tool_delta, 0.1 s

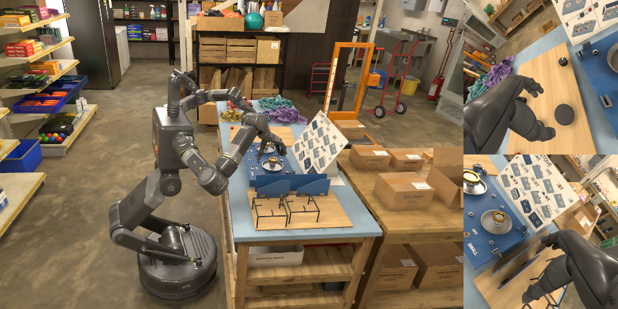R 199 720 1288, 0 100 0, 87 0 49, 96, tips 15 -12 123, 21 106 124, 4 106 125, -13 107 122, -28 104 102. L 139 828 1887, 0 100 0, -94 0 -35, 71, tips 15 -4 125, 24 -90 126, 6 -90 125, -10 -40 66, -22 -39 60. Base. Camera 962, 2 49 87, 100 -3 0

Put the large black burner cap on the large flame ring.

R500500500 L503496548500500499502t500501500i500499500m500499500r500500500l500500500 B500500500
